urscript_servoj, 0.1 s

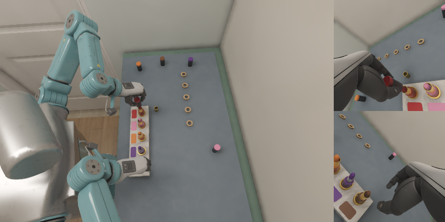R joints 134 34 -79 136 -91 100 -78, 412 -96 137, 0 0 -100, 100 0 0, 22, tips 15 21 124, 16 73 126, 7 44 74. L joints 145 43 -94 132 90 -99 105, 452 168 143, 0 0 -100, -94 -34 0, 10, tips 15 -29 124, 15 -63 125, 7 -45 63. Torso joints 147. Base. Camera 501 -217 799, 8 43 -90, 97 -24 -3
servoj([2.3453, 0.5958, -1.3794, 2.3810, -1.5944, 1.7369, -1.3686]) # right
rq_move(195) # right
set_thumb([0.015, 0.021, 0.124]) # right
set_index([0.016, 0.073, 0.126]) # right
set_middle([0.007, 0.044, 0.074]) # right
servoj([2.5341, 0.7454, -1.6461, 2.3021, 1.5728, -1.7212, 1.8336]) # left
rq_move(230) # left
set_thumb([0.015, -0.029, 0.124]) # left
set_index([0.015, -0.063, 0.125]) # left
set_middle([0.007, -0.045, 0.063]) # left
set_torso([0.147])
set_base([0.000, 0.000, 0.0000])

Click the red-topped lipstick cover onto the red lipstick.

servoj([2.5239, 0.7410, -1.6526, 2.3090, 1.5603, -1.7161, 1.8453]) # left
rq_move(255) # left
set_thumb([0.016, -0.045, 0.120]) # left
set_index([0.017, -0.048, 0.120]) # left
set_base([0.000, 0.000, -0.0001])
